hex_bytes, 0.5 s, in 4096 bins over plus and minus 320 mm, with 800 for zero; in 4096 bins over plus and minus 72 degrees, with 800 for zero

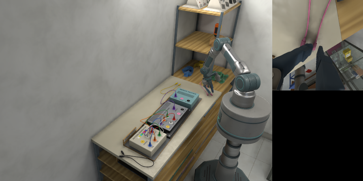R 735 1283 1911, 37 92 -12, 93 -36 12, 16. Base. Camera 1325, -1 55 83, 100 2 0

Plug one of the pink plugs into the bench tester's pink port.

8207E28AA7EF8077F7D1B800800800
